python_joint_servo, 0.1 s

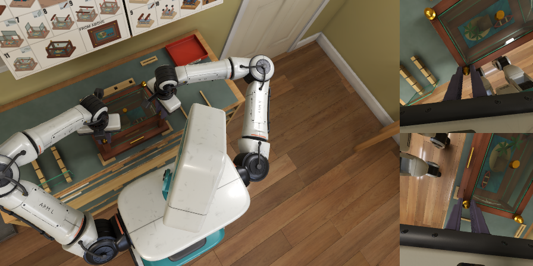R joints 107 34 -94 111 -75 89 -25, 394 -107 168, 0 1 -100, 98 22 0, 18. L joints 137 27 -129 116 -55 64 49, 377 122 168, -1 0 -100, -30 -95 0, 18. Torso joints 384. Base. Camera -20 146 1237, 24 -30 -92, -45 -87 17
right.servo_j([1.859, 0.588, -1.644, 1.944, -1.316, 1.560, -0.443])
right.gripper.move(0.018)
left.servo_j([2.391, 0.465, -2.248, 2.019, -0.956, 1.121, 0.849])
left.gripper.move(0.018)
torso.move(0.384)
base.move(0.000, 0.000, 0.000)

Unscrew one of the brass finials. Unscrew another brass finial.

right.servo_j([1.829, 0.583, -1.612, 1.940, -1.332, 1.591, -0.897])
right.gripper.move(0.000)
left.servo_j([2.393, 0.472, -2.244, 2.030, -0.967, 1.117, 1.323])
left.gripper.move(0.000)
